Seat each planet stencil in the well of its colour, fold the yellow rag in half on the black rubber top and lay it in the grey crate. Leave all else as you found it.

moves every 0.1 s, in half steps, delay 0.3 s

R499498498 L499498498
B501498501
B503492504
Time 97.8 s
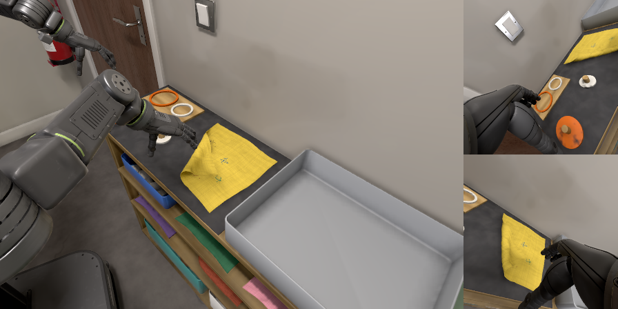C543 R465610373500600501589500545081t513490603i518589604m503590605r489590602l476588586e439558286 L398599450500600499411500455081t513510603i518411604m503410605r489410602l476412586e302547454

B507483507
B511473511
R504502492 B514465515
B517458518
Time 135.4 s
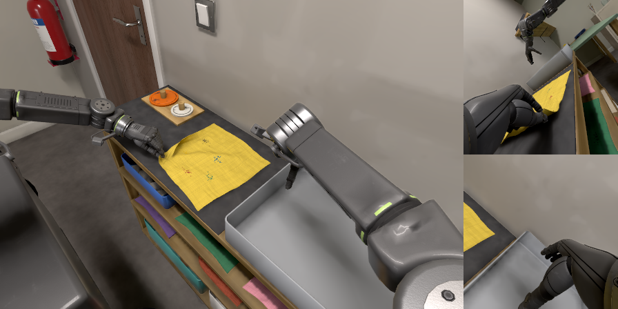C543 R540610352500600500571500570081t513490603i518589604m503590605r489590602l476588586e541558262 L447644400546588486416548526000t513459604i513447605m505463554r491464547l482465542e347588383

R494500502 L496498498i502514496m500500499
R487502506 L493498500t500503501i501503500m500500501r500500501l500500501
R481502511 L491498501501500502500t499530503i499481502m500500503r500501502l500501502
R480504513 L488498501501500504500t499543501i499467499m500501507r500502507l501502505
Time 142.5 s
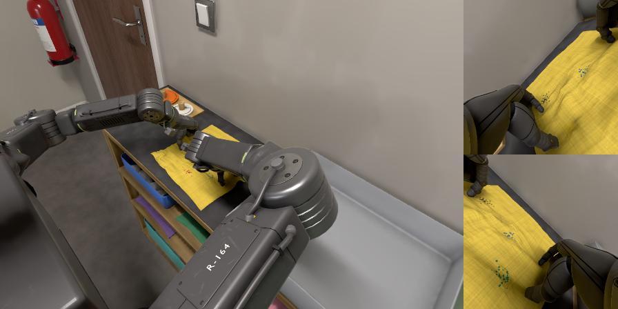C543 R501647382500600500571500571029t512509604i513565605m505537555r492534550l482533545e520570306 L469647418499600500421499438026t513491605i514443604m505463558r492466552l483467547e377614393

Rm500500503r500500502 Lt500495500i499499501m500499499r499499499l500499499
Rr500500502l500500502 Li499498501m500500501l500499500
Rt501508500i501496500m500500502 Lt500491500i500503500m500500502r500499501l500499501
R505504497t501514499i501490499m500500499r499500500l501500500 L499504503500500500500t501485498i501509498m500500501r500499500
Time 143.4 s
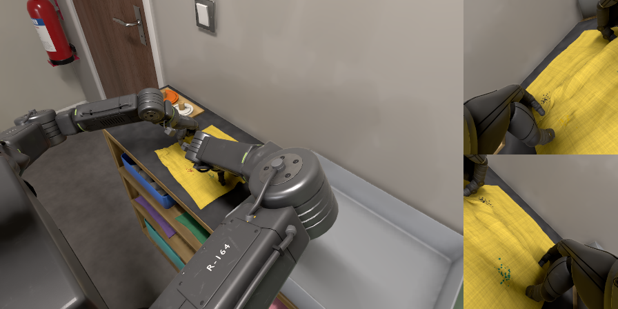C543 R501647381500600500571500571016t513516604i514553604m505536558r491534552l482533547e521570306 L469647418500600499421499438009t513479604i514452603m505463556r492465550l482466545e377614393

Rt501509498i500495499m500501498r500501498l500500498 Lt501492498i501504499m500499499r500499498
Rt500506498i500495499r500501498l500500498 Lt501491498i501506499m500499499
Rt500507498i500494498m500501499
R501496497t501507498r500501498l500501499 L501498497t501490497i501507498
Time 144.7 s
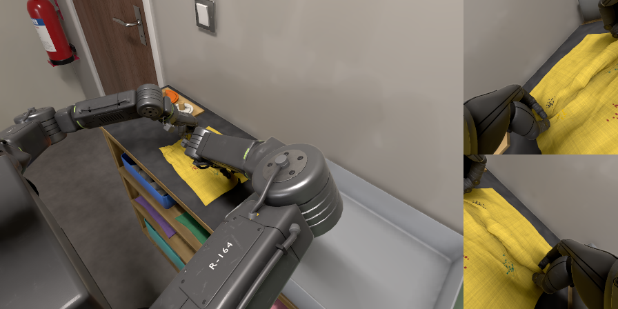C543 R501642381500600501571499571000t513533603i514544603m505538553r492536547l482535543e521566304 L468642418500600500421500438000t513469603i516457603m505462553r492464547l482465543e375610394

R501496497t501512496 Lt501488496i501511496
Ri501489496 L501498497
Li501511495
Lt501488496i500512494
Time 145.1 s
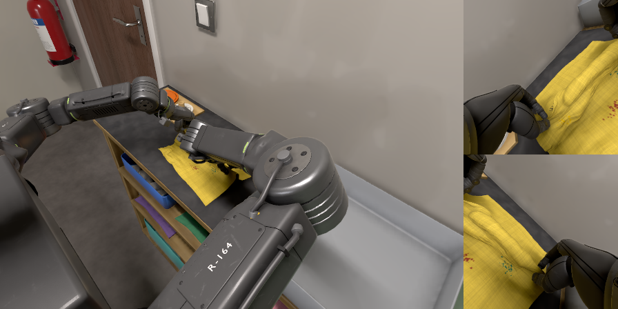C543 R499638380500600501571499571000t513533603i515544603m505538553r492536547l482535543e521564304 L467638417500600500421500438000t513469603i515457603m505462553r492464547l482465543e374606395

Rt502513495i502488495
hold
Li498509496
Lt501503503i495495503m500501510r500503509l501502507
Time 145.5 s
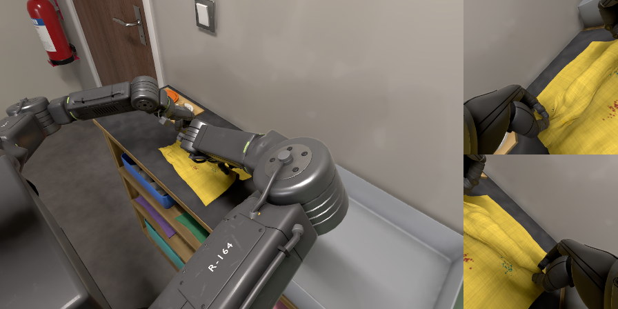C543 R500637380500600500571500571000t513532603i514544604m505538553r492536547l482535543e521564303 L467638417500600499421500438000t512465602i518460603m505462553r492464547l482465543e374606395

Lt501502503i494496503
Lt501501502i494498501m500501508
Lt502498500i498503499l500500502
Lt502490497i501510496m500500499r500499499l500500499
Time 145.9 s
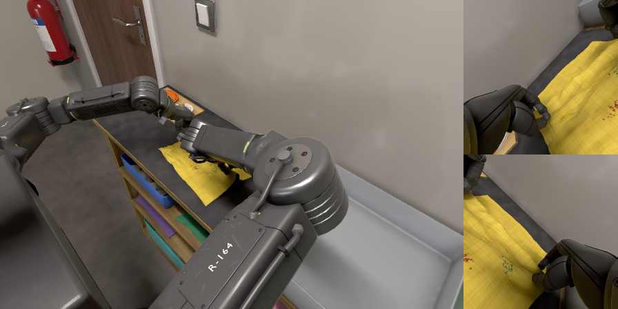C543 R500638380500600500571500571000t513532603i514544604m505538553r492536547l482535543e521564303 L467638417500600499421500438000t511465603i518458605m505463557r492466551l482467546e374606395

R497496495 L499494496t502494498i501505498m500500497r500500497l500500498
R494488492 L494486492
R494486492 L493486490m500500497r500500498l500500498
Lm500500498r500499498l500499498
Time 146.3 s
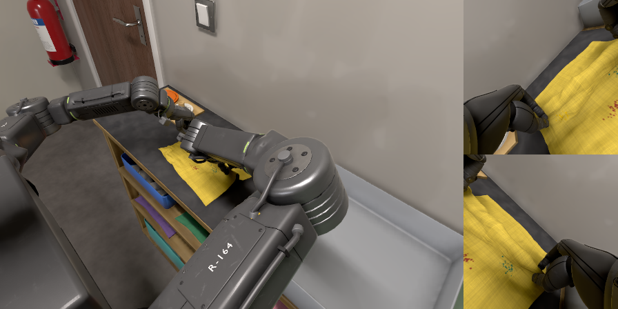C543 R500637380500600500571500571000t513532603i514544604m505538553r492536547l482535543e521564303 L467638417500600499421500438000t511466605i514458605m505463561r492466554l482467549e374606395

Li501504499m500500498
hold
Lt502496498
hold
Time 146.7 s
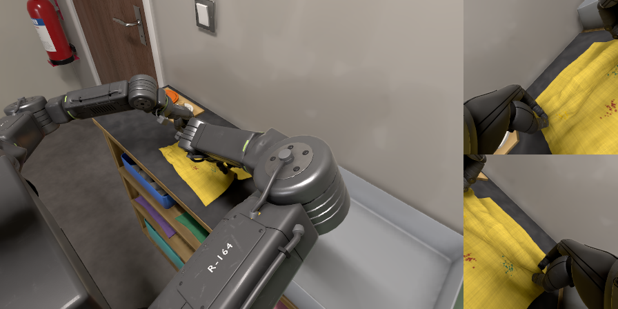C543 R499636379500600500571500571000t513532603i514544604m505538553r492536547l482535543e521563303 L466636416500600500421500438000t511466604i514457605m505463558r492466552l482467546e373605395

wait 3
R497492495 L498492494t501496499
R493486490 L493484490e494486502
R488472486500498500500 L486472483500498500500e485470503
R485464481 L480464477500496500500e482464502
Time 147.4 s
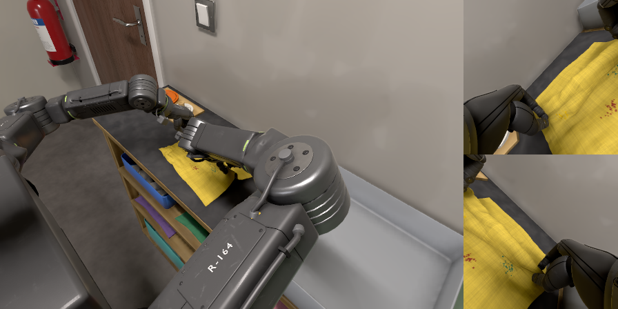C543 R499636379500600500571500571000t513532603i514544604m505538553r492536547l482535543e521563303 L466636416500600499421500438000t511466604i515458605m505463557r492466551l482466546e373605395

R485466481500496500500 L483466478i500503499e484470501
R488474486 L486472483e488476501
R494486492 L492484488
R498492497
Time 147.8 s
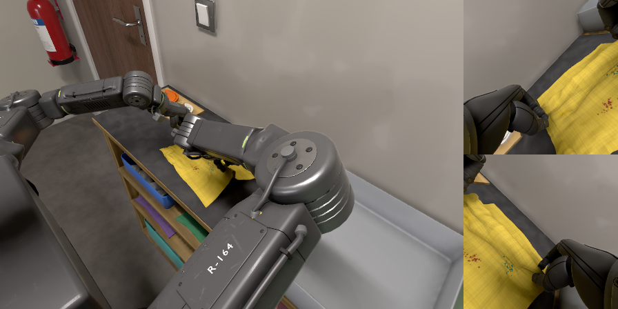C543 R496631377500600501570499572000t513532603i514544604m505538553r492536547l482535543e521559301 L463631413500600500422500437000t511467604i515458605m505463557r492466551l482466546e370600395

Li501502499
hold
hold
Lt501497499i500500499
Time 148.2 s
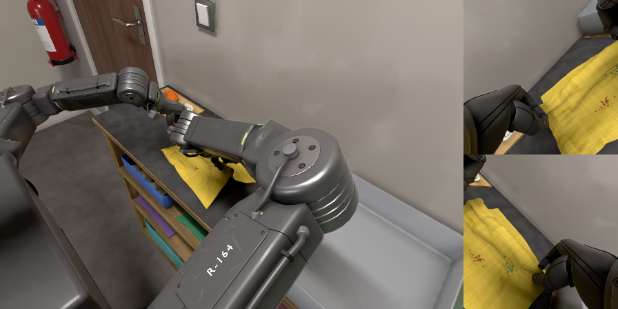C543 R496629376500600500569500572000t513532603i514544604m505538553r492536547l482535543e521558301 L462629412500600500422500437000t511467604i515458605m505463557r492466551l482466546e369598395

Li500499500m500500501l500500501
Lm500500502r500500501
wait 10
L502498499
L507500500t501500499i500496501l501500501
L513504501500502500500t501510500i499485502m500500502r500500502
L518506502t501520500i499476502m500500503r500501502l500500501
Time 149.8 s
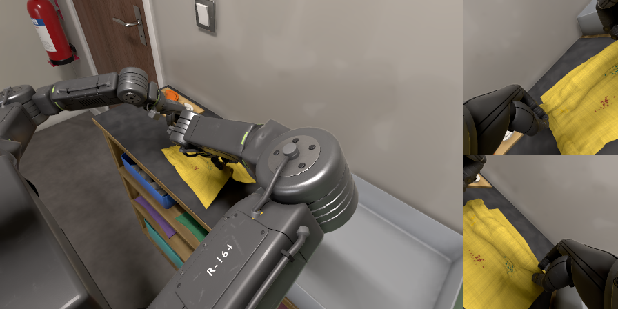C543 R496629376500600500569500572000t513532603i514544604m505538553r492536547l482535543e521558301 L462629412500600499422500437000t511468604i516459605m505463559r492466552l482466547e369598395

L521508503499504503500t501521500i498474501r500501502l500500501e524504508
L523508501499504503500t500514500r500500502l500500501e526498509
L524508503499504503500t500506500i499492498l500500501e526496509
L524508503499504503500t500501500i499499499
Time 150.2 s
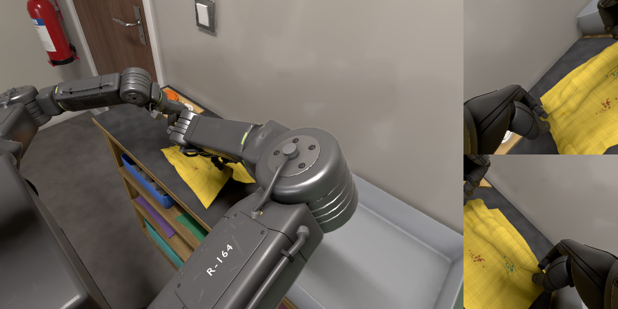C543 R496629376500600500569500572000t513532603i514544604m505538553r492536547l482535543e521558301 L465630413500600499422499438013t512480604i515444608m505464561r492466554l482466548e372599396

R499498496 L524508503
L523508501498504501500l500501501
L519506504
L516504502t500499500
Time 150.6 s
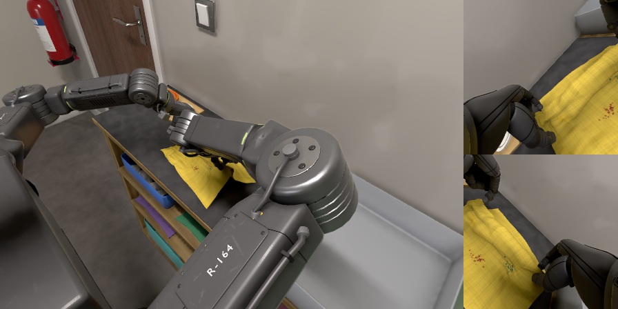C543 R496629376500600500569500572000t513532603i514544604m505538553r492536547l482535543e521558301 L469632414498600498420497440029t512489604i513433606m505463562r492466556l482466549e377599397

L513506501501502502500i500501499
L509514499
L504524499
L501534497500500500500
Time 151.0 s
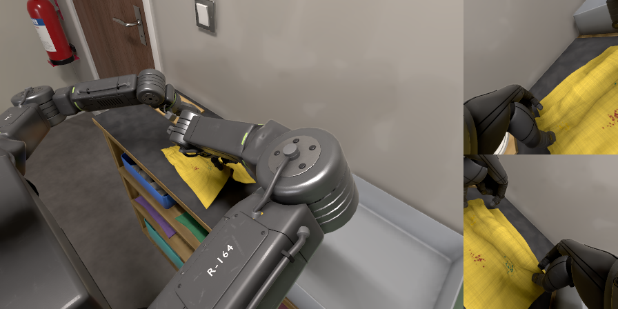C543 R496629376500600500569500572000t513532603i514544604m505538553r492536547l482535543e521558301 L472633414497600498419496441028t512489604i513433606m505463562r492466556l482467550e380600398

L499540498
L499540496
L501536497
L501530497
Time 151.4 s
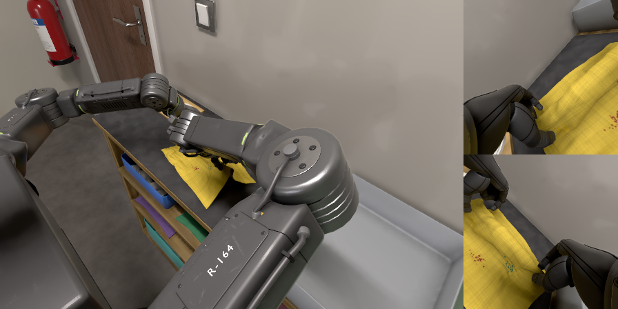C543 R496629376500600500569500572000t513532603i514544604m505538553r492536547l482535543e521558301 L473638415497600498419496442027t512488604i513434605m505463562r492466556l482467550e380602397

L499522498
L499512498
hold
hold
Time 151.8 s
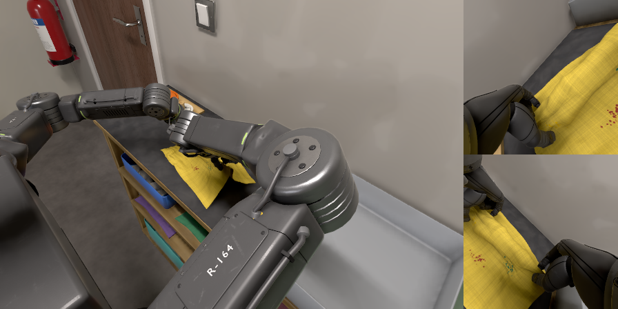C543 R496629376500600500569500572000t513532603i514544604m505538553r492536547l482535543e521558301 L473644415497600498419496442027t512488604i513434605m505463562r492466556l482467550e380604397

hold
L499498496t501497500i500502500
L497498495t501495500i500504500
L496498493t500495500
Lt500496500i500504500
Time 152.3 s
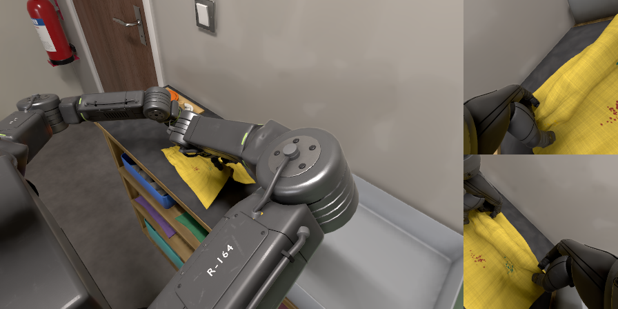C543 R496629376500600500569500572000t513532603i514544604m505538553r492536547l482535543e521558301 L473645415497600498419496442026t512488604i513434605m505463562r492466556l482467550e380605397

L499498496t500496500i500504500
hold
Lt500497500i500503500
Lt500497500i500503500
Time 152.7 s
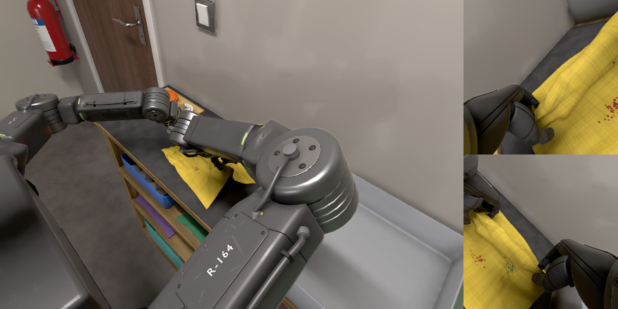C543 R496629376500600500569500572000t513532603i514544604m505538553r492536547l482535543e521558301 L472645414497600498419496441019t513482604i513439605m505463562r492466556l482467550e379605397

Lt500497500i500503500
Lt500496500i500503500
Lt500496500i500503500
Lt500496500i500503500
Lt500496500i500503500
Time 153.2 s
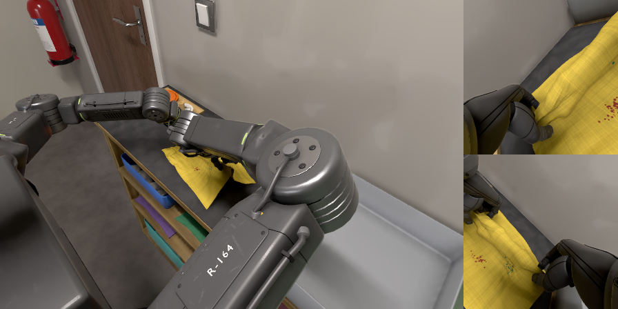C543 R496629376500600500569500572000t513532603i514544604m505538553r492536547l482535543e521558301 L472645414497600498419496442013t513479604i513443605m505463562r492466556l482467550e379605397

Li500503500
Lt500496500i500504500
Lt500496500
Li500504500
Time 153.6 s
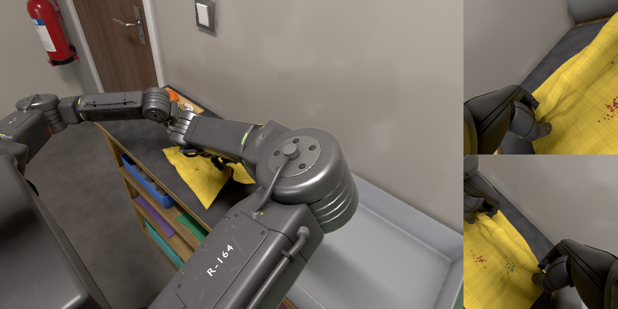C543 R496629376500600500569500572000t513532603i514544604m505538553r492536547l482535543e521558301 L472645414497600498419496442007t513474604i513446605m505463562r492466556l482467550e379605397

Lt499496500i500504500
Lt499496500i500504500
Lt499496500i500504500
Lt500496500i500504500
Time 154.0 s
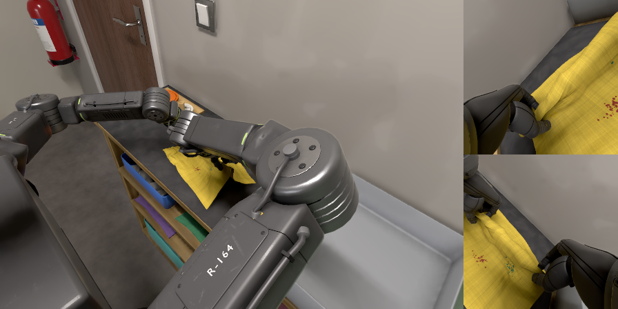C543 R496629376500600500569500572000t513532603i514544604m505538553r492536547l482535543e521558301 L472645414497600498419496442001t513470604i513450605m505463562r492466556l482467550e379605397

Lt500495500i500505500
Lt500495500i501505499
Lt500493499i501506498
L501496497t500492499i501507498
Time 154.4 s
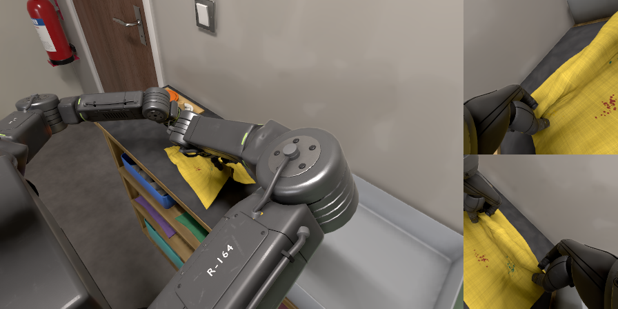C543 R496629376500600500569500572000t513532603i514544604m505538553r492536547l482535543e521558301 L472645414497600498419496442000t512467605i514454606m505463562r492466556l482467550e379605397

L501492497t501493497
L501488497t501488496i502512496m500500498r500500498l501500498
L499484498t502481493i503519492m500500497
L495480496t502480493r500500497
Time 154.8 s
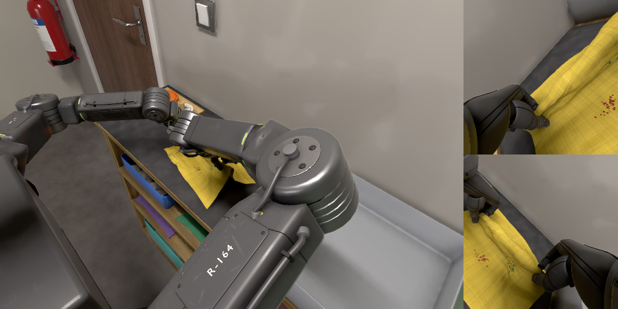C543 R496629376500600500569500572000t513532603i514544604m505538553r492536547l482535543e521558301 L472645414497600498419496442000t512466606i513454606m505463562r492466556l482467550e379604397

L488474493502498499500m500500497l501500498
L479464490502496496500r500500498
L472456487502494496500m500500497r500500498l500500498
L467450486502492496500r500500498l500500498
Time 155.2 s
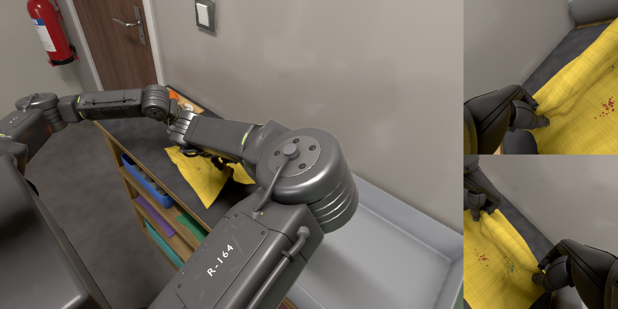C543 R496629376500600500569500572000t513532603i514544604m505538553r492536547l482535543e521558301 L472643414497600498419496442000t513465606i516455606m505463559r492466553l483467548e378603397

L468448485502492496500m500500497r500500498
L473456489503492498500r499500498l500500498
L480466492m500500498r499500498
L488480493m500499498r500500498l500499498
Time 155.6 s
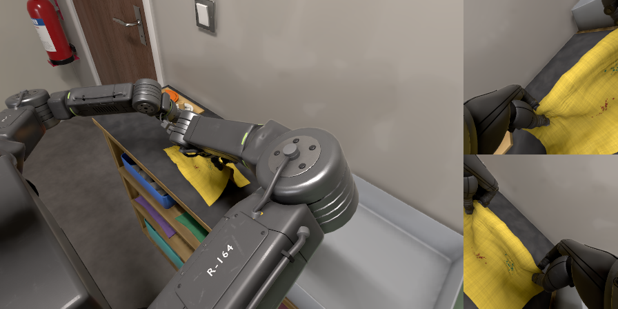C543 R496629376500600500569500572000t513532603i514544604m505538553r492536547l482535543e521558301 L467635412499600499421499438000t513465606i516455606m505463556r492466551l483467546e373600396

Lr500499498
hold
Ll500499499
Lr500499499
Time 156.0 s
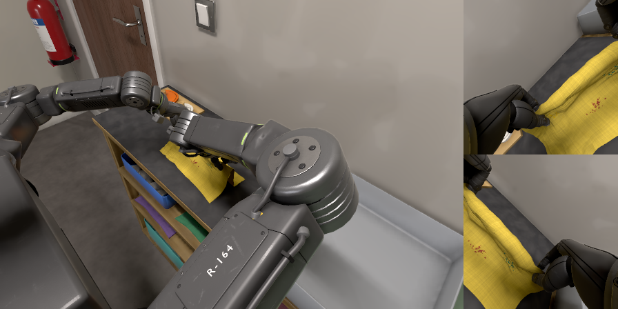C543 R496629376500600500569500572000t513532603i514544604m505538553r492536547l482535543e521558301 L464630411500600501423500436000t513465606i516455606m505463553r492466549l482467544e371598396

hold
Lr500499499l500499500
R498494497 L498494494
R496488493 L494486492
R491474487500498500500 L487472485500498500500
R483458478500496500500 L476454475e479466497
R476446472e492458481 L469440468500496500500e472454495
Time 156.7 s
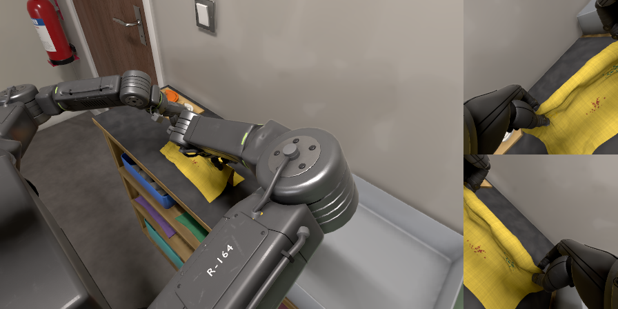C543 R495629376500600500569500572000t513532603i514544604m505538553r492536547l482535543e521558300 L464630411500600500423500436000t513465606i516455606m505462553r492464547l482465543e370598396

R473440470500496500500e483440478 L465434463499496498500e471448493
R476444472500496500500e482446481 L468440466499496498500e476458492
R481458479e489462483 L475454474e483470492
R493478490 L488476486500498500500e493484497
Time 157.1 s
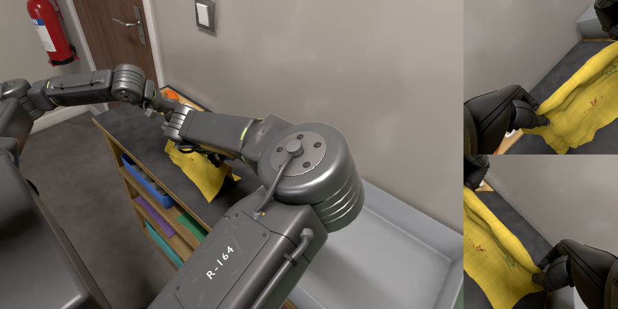C543 R493622373500600501568499573000t513532603i514544604m505538553r492536547l482535543e520551297 L460622407500600501424500435000t513465606i516455606m505462553r492464547l482465543e366591395

R506498501 L503496501
R520518515 L518518516
R532536529 L533536531
R543550541e513550523 L543550541
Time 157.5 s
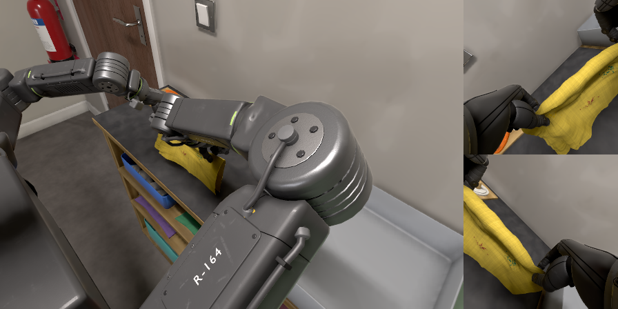C543 R490615370500600501567499575000t513532603i514544604m505538553r492536547l482535543e519547295 L456615404501600501425501434000t513465606i516455606m505462553r492464547l482465543e364587394

R550558548500498500500e515562526 L550558548
R554562551 L554560551
R554562551 L554562551
R554564551 L554562551
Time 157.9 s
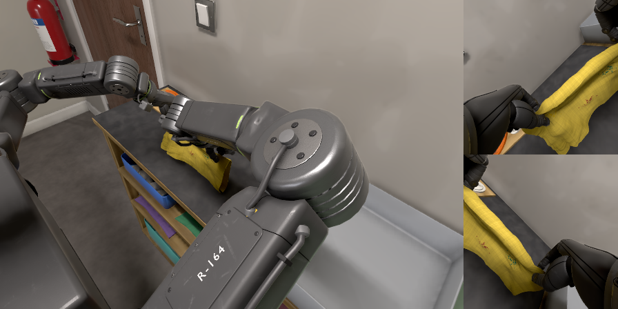C543 R495622376500600500567500574000t513532603i514544604m505538553r492536547l482535543e520554299 L462622409500600500425500434000t513465606i516455606m505462553r492464547l482465543e370590396

R554562551 L552564552
R554562551 L552562552
R553560549 L551560550
R545550542 L545550542
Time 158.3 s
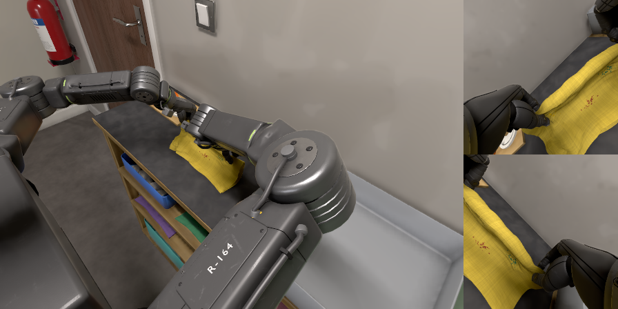C543 R505633385500600499566501575000t513532603i514544604m505538553r492536547l482535543e521564303 L471633418500600500425500434000t513465606i516455606m505462553r492464547l482465543e379595398

R533538531 L533538531
R520522518 L520522518
L510510508
R503502501
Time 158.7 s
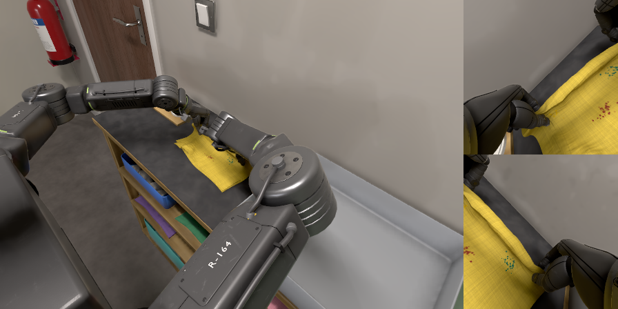C543 R513643393500600499566501575000t513532603i514544604m505538553r492536547l482535543e519573308 L480643427500600500425500434000t513465606i516455606m505462553r492464547l482465543e387600399

hold
hold
R502498499t501511496i501491496r500500501 L502498499t501484495i500515494r500500501
R503498501t501500499i500502499m500499504r500499503l500500502 Lt500498498i499502498m500501504l500500501
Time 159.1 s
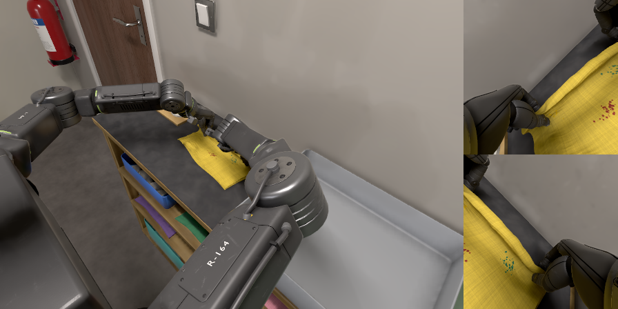C543 R515645395500600500566500575000t513532603i514544604m505538553r492536547l482535543e519575308 L481645429501600500425501434000t513465606i516455606m505462553r492464547l482465543e389601399

Rt500488501i499515501m500499508r500498507l501498506 L503496501t500514499i497486500m500502507r500501505l501502504
R503496501t500483501i499519501m500500506r500499505l500499504 L503494501t501519499i499483499m500500506r500502507l501502506
R503494501t500484501i499517501m500500503 L504492502t501521499i499482499m500500503
R503488501t500491500m500500502r500500502l500500501 L503488501t500511499i499491499m500500502l500501503
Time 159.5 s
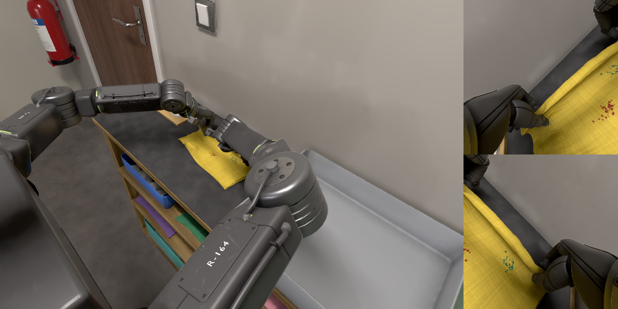C543 R515645396500600500566500575000t513531603i514547604m505537557r492535550l482534545e519575308 L482645429501600500425501434000t512466605i514453606m505464556r492465548l482465544e389601399

R506478501t500497500i500502500m500500503r500499502 L504478502499500503500t500504500i500497500m500500503r500500502
R506468501499500503500r500500502l500500501 L504468502498500504500l500500501
R507460503498500504500l500500501 L507460503496500505500i500501500l500500501
R504460502496500505500r500500501l500500501 L506460501
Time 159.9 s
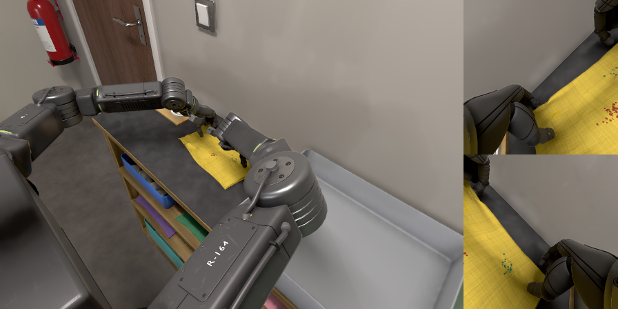C543 R516643396500600500566500575022t513515604i513563605m505537561r492534554l482533548e519574308 L482643430500600500425500434022t513485604i513436605m505464561r492466555l482467549e390600399

R503470501l500500501 L503470501
L502484499
R501494497l501500501
hold
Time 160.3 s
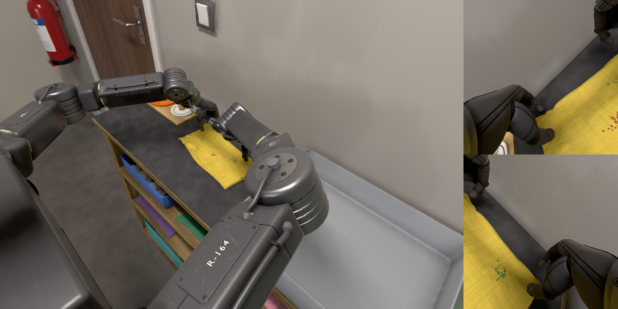C543 R517637397498600498566503575022t513515604i513563605m505537563r492534555l482533549e518572308 L483637431498600498425498434022t513485605i513437605m505463562r492466555l482467550e392598400

hold
R502516499t500502500i500499500 L510516508t500498500i500502500
R503532501t500504500i500497500m500500499e500536507 L518534516498500501500t500495499i500504500
R503546501t500502500i500499500m500499500e501548509 L521546520t500498500i500502500
R503546501t500503500i500498500e503552505 L515546514
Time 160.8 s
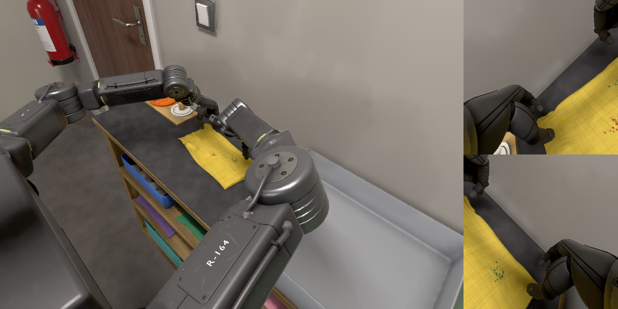C543 R517637397498600498566503575022t513515604i513563605m505537563r492534556l483533550e518572308 L483637431498600498425498434022t513485605i513437605m505463562r492466555l482467550e393598400

R501536497500500500500t500499500i500500501e502542503 L509536506i500499500
R499524496e503536501 L503524501t500501500
Rm500501500 L501512497
hold
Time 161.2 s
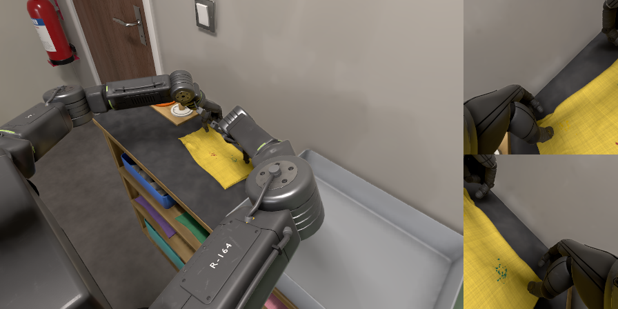C543 R517644398498600498566503575018t513518604i513561605m505536563r492534556l483533550e519580309 L487644434497600497425496434018t513482605i513439605m505463562r492466555l482467550e397601400

R501500497
Ri499500499
hold
Rt500503500i500496500 Lt500497500i500502500
